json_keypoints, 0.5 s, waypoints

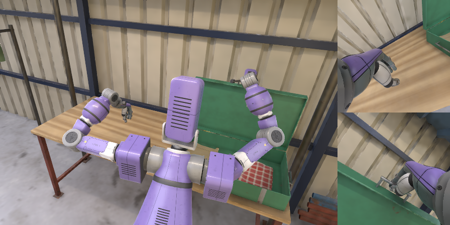R 659 -284 517, 65 -10 -75, 74 -11 66, 0, tips 15 43 122, 21 49 125, 5 44 123, -12 49 120. L 430 387 263, -1 -10 -99, -99 10 0, 27, tips 15 -26 124, 21 -68 125, 4 -68 125, -13 -69 122. Base. Camera -612 -125 947, 85 20 -48, 26 -97 4
{"right": {"points": [581.1, -272.7, 607.0, 651.9, -283.3, 510.2, 666.7, -285.6, 523.3], "thumb": [15.3, 42.5, 122.3], "index": [21.2, 49.3, 125.2], "middle": [4.6, 44.0, 122.6], "ring": [-11.6, 49.3, 120.2]}, "left": {"points": [431.0, 399.2, 382.2, 406.4, 389.3, 262.8, 453.3, 384.4, 262.9], "thumb": [14.6, -25.7, 124.4], "index": [21.0, -67.6, 125.3], "middle": [4.2, -68.1, 125.3], "ring": [-12.8, -68.7, 121.7]}, "base": [0.0, 0.0, 0.000]}

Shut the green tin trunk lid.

{"right": {"points": [534.1, -265.2, 608.7, 599.2, -274.7, 507.8, 614.8, -277.0, 520.1], "thumb": [22.1, 76.6, 102.3], "index": [18.1, 23.6, 110.5], "middle": [5.2, 36.1, 117.7], "ring": [-11.4, 47.2, 119.3]}, "left": {"points": [429.4, 399.4, 382.4, 406.0, 389.4, 262.8, 453.3, 384.9, 263.3], "thumb": [14.4, -25.0, 124.6], "index": [20.5, -67.9, 125.8], "middle": [4.2, -68.6, 125.7], "ring": [-12.2, -67.9, 122.1]}, "base": [-0.3, -0.3, 0.000]}
